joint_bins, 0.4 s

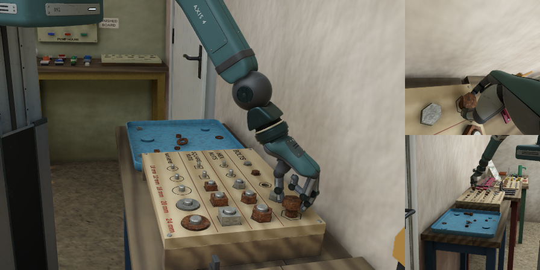R joints 8 85 58 4 6, 742 -74 107, -6 7 -100, 97 -22 -7, 19, tips 14 23 124, 15 69 125, 6 45 63. Torso joints 906. Base. Camera 817 -826 486, -32 89 -32, 93 36 5

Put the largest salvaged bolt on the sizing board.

126 134 127 113 98 10 128 128 128 128 128 128 128 128 128 128 128 128 128
